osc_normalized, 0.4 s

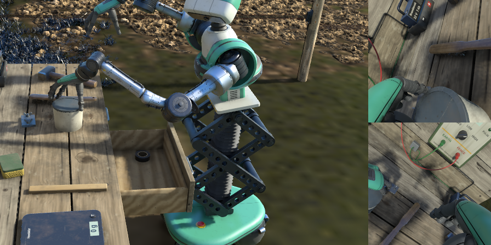R 539 33 1175, 0 0 -100, 100 0 0, 96, tips 15 -12 123, 21 106 124, 4 106 125, -13 107 122, -28 104 102. L 681 205 956, 18 14 -97, -70 72 -2, 96, tips 15 16 121, 22 -110 123, 4 -117 122, -13 -112 118, -28 -101 104. Camera 700 1973 1859, -23 -85 -48, -97 21 9

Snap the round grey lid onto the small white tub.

[0.000, 0.000, 0.000, 0.000, 0.000, 0.000, -1.00, 0.000, 0.000, 0.000, 0.000, 0.000, 0.000, 0.000, 0.000, 0.000, 0.000, 0.000, 0.000, 0.000, 0.000, 0.000, 0.001, 0.000, -0.013, 0.000, 0.000, 0.000, -1.00, 0.000, 0.000, 0.000, 0.000, 0.000, 0.000, 0.000, 0.000, 0.000, 0.000, 0.000, 0.000, 0.000, 0.000, 0.000]
